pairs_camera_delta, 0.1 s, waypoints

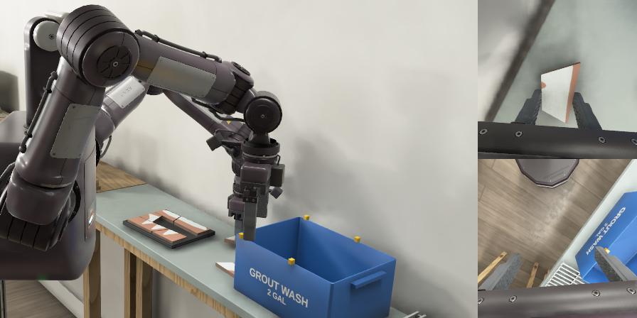R 32 117 1156, -5 96 27, 22 -25 94, 110. L 11 213 1706, -5 96 27, -40 23 -89, 46. Base. Camera 695, 5 -96 -27

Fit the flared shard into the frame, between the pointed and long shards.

R: position x=+0 y=+0 z=+0 rotation rx=+0.4 ry=-0.4 rz=+0.2 | L: position x=-10 y=-20 z=-6 rotation rx=-0.2 ry=+0.1 rz=+0.0 grip=-10 | base forward=+0 left=+0 turn_left=+0.0
